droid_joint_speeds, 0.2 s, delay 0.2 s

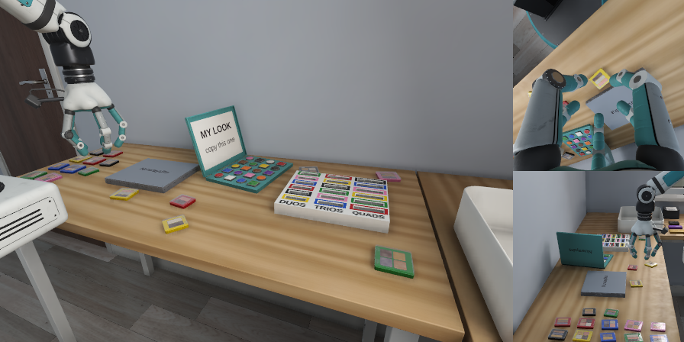R joints -2 -16 141 0 55 4, 352 10 154, 0 0 -100, 100 -4 0, 66, tips 0 -41 147, 39 -12 147, 24 33 147, -24 34 147, -39 -13 147. Torso joints 531. Base. Camera -115 -586 333, 86 33 -38, 34 -94 -4

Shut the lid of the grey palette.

done
